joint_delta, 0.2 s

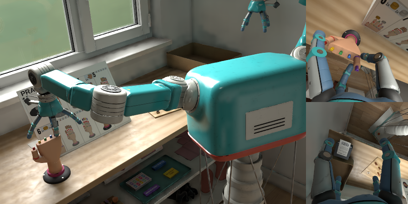R joints 130 78 -93 92 -57 105 131, 437 -324 328, 0 0 -100, 0 100 0, 126, tips 0 -73 123, 72 0 123, 0 72 123, -72 0 123. L joints 93 143 -91 97 -73 94 -22, 158 692 179, 2 0 -100, 100 9 2, 27, tips 0 20 122, 88 0 115, 0 -20 123, -88 0 114. Torso joints 299. Base. Camera -936 692 797, 84 -28 -46, -35 -93 -7

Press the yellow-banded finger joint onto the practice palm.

L500500500500500500500501t500501501i507500495m500499500r493500495 B500500500
